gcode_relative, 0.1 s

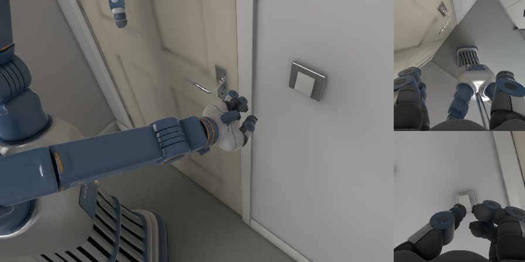R 659 -69 1204, 76 45 -47, -39 89 23, 5, tips 0 0 114, 15 27 95, -15 27 96. L 423 146 1405, 0 0 -100, 0 -100 0, 115, tips 0 72 116, 15 -71 117, -15 -71 117. Camera 586 -533 1838, -5 58 -81, 99 -7 -11

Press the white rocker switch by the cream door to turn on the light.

T1 G91 G1 X12.9 Y8.0 Z-7.4 A1.7 B-3.9 C0.9 S5.4
